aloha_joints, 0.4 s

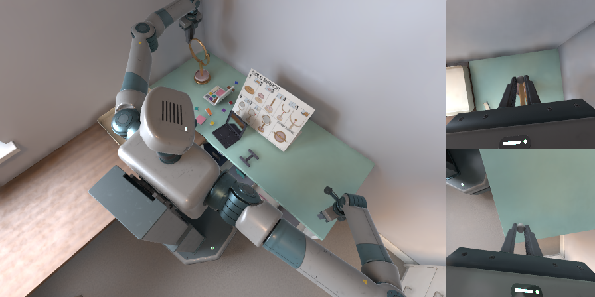R joints 43 97 -70 119 81 -64 -38, 351 -570 72, 0 0 -100, 89 -46 0, 21. L joints 100 41 -104 44 86 -89 85, 760 582 265, 3 26 -97, 99 -12 0, 21. Torso joints 705. Base. Camera -66 -281 1110, 36 27 -89, 59 -81 0
[1.742, 0.718, -1.816, 0.772, 1.496, -1.547, 1.490, 0.16, 0.749, 1.698, -1.226, 2.083, 1.410, -1.109, -0.655, 0.16, 0.705, 0.000, 0.000, 0.000]

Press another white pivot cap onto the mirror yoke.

[1.719, 0.718, -1.812, 0.769, 1.493, -1.529, 1.491, 0.07, 0.750, 1.694, -1.224, 2.082, 1.410, -1.115, -0.654, 0.07, 0.704, 0.000, 0.000, 0.000]
